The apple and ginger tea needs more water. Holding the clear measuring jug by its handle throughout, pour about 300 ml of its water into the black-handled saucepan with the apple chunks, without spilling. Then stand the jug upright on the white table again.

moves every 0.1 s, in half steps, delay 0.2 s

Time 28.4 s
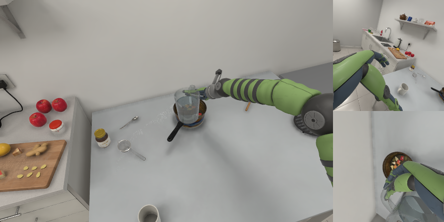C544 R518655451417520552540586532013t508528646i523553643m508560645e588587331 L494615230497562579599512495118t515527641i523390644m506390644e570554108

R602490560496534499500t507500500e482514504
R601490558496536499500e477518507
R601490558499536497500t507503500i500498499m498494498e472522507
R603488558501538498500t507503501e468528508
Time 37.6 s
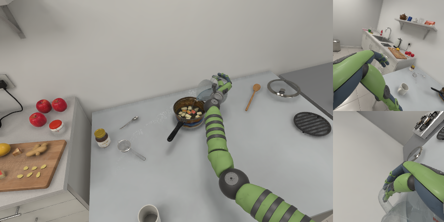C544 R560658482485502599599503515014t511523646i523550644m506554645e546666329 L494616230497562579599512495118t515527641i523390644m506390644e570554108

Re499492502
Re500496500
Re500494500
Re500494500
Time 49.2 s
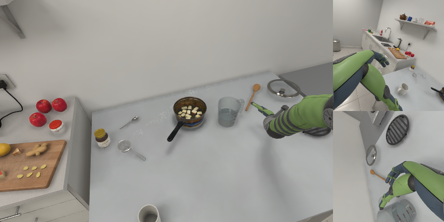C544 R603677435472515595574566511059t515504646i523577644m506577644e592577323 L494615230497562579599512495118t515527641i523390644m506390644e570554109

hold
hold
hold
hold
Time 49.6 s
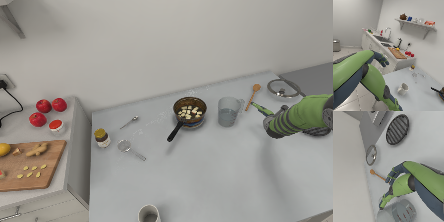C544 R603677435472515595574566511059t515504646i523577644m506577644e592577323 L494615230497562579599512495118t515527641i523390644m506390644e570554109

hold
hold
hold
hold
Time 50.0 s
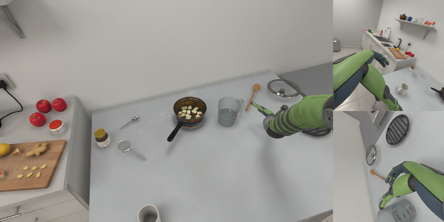C544 R603677435472515595574566511059t515504646i523577644m506577644e592577323 L494616230497562579599512495118t515527641i523390644m506390644e570554109

hold
hold
hold
hold
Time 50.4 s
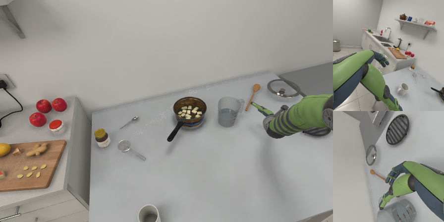C544 R603677435472515595574566511059t515504646i523577644m506577644e592577323 L494616230497562579599512495118t515527641i523390644m506390644e570554109

hold
hold
hold
hold
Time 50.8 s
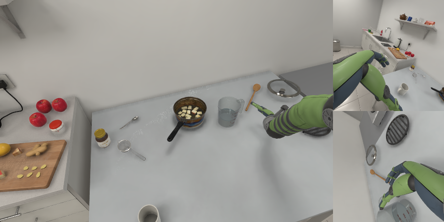C544 R603677435472515595574566511059t515504646i523577644m506577644e592577323 L494616230497562579599512495118t515527641i523390644m506390644e570554109

done
